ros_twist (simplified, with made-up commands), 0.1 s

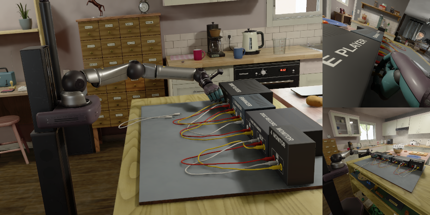R 771 38 42, 37 -41 -84, -4 -91 42, 0, tips 17 36 106, 18 56 108, 7 45 63, -10 43 56, -22 42 51. Base. Camera 418 -1658 547, 2 96 -28, 100 -5 -8

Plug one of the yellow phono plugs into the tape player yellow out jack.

twist: {linear: {x: 0.000, y: 0.000, z: 0.000}, angular: {x: 0.00, y: 0.00, z: 0.00}}
gripper: {position: 0.000}
thumb: {thumb_x: -0.023, thumb_y: -0.091, thumb_z: 0.068}
index: {index_x: -0.026, index_y: 0.087, index_z: 0.077}
middle: {middle_x: 0.000, middle_y: 0.000, middle_z: 0.000}
ring: {ring_x: 0.000, ring_y: 0.000, ring_z: 0.000}
little: {little_x: 0.000, little_y: 0.000, little_z: 0.000}
cmd_vel: {linear: {x: 0.000, y: 0.000}, angular: {z: 0.00}}
